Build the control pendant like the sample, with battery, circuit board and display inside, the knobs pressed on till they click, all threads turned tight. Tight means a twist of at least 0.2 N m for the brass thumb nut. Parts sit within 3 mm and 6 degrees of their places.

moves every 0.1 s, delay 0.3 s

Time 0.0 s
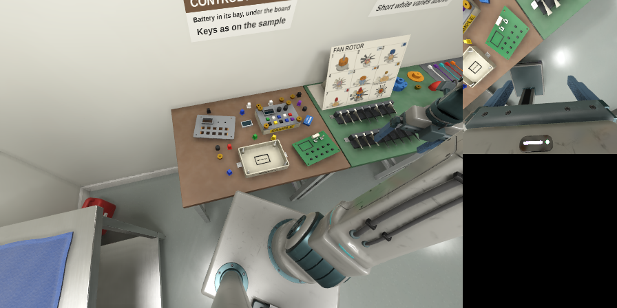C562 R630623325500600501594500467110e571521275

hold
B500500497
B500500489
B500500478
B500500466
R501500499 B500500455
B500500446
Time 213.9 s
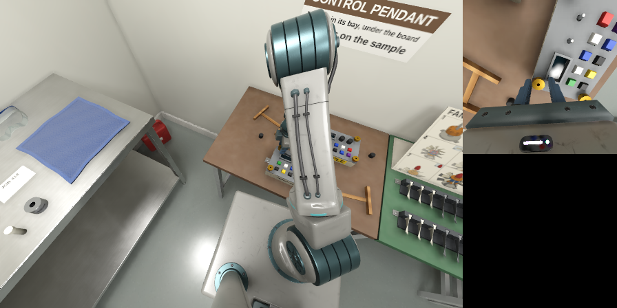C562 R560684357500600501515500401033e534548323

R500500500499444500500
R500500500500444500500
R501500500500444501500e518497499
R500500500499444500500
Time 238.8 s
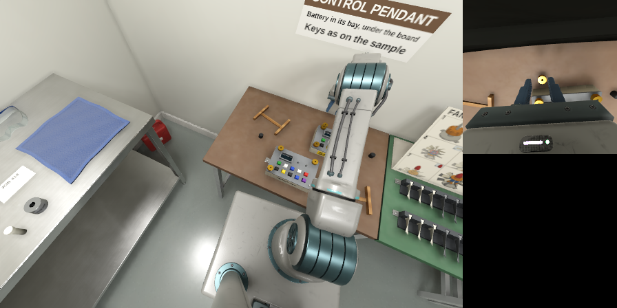C562 R625677404499600500591501458033e580580339

hold
B496500500
B487500500
B479500500
B480500500
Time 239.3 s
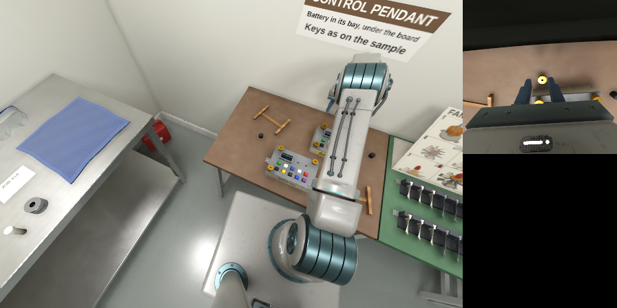C562 R625677404500600500591500458033e580580339

hold
hold
hold
hold
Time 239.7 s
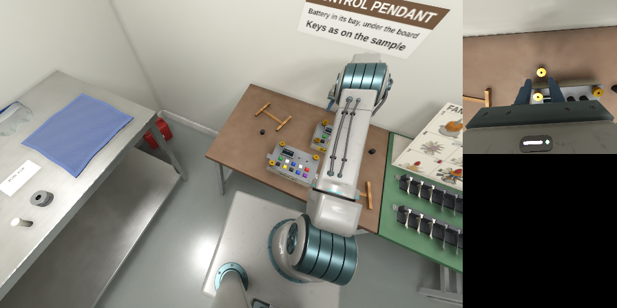C562 R626676405500600501591500458033e581580340

hold
hold
R501504499500480500509
R501508498500460500500
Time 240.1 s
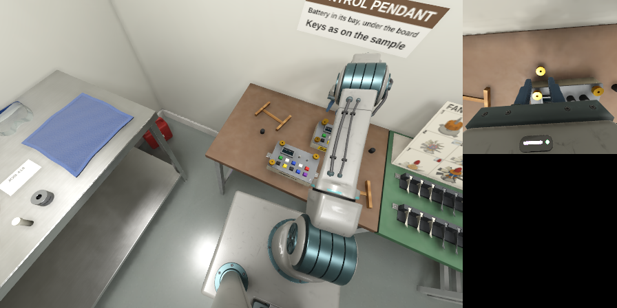C562 R625676404500600500591500458033e580580339

R502511499500451500500
R501512500500454500500
R500515500501467500500
R500518499501483500500
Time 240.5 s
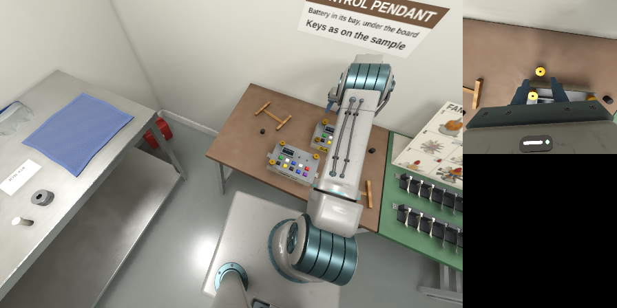C562 R626679404500600500600500493042e584581338

R500519499500494500500
R500516500
R500509500
R500503500500500500500
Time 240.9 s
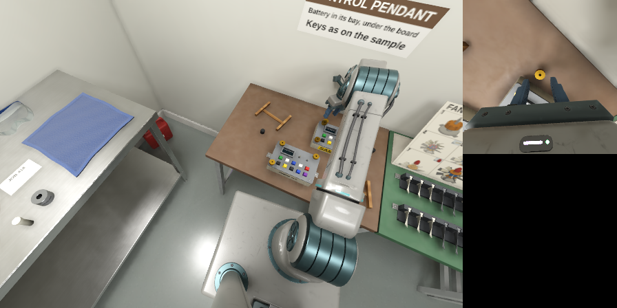C562 R626685404500600501594500533042e587584338

R500500500
hold
hold
hold
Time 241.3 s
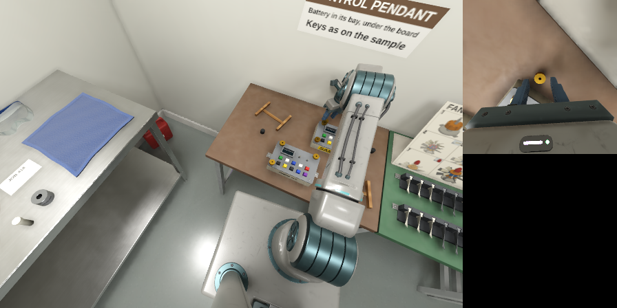C562 R626689404500600501594500533042e587586338

R500499500
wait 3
R501506500500497500500
R501512500500494500500
R501514500500495500500
R500511500
hold
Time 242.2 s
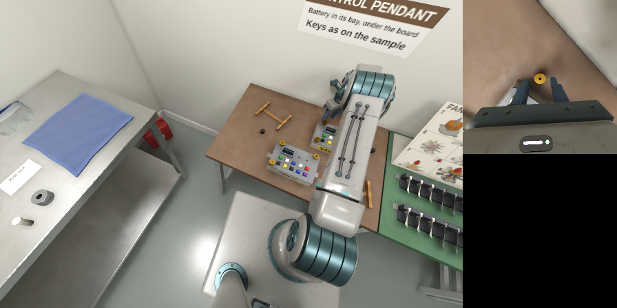C562 R626690404500600501593500536042e588587339

hold
R500500500
hold
hold
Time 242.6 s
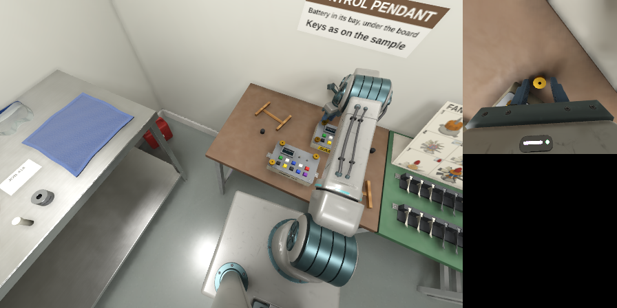C562 R626694404500600501592500539042e588589339

hold
R500500500500500500478
hold
hold
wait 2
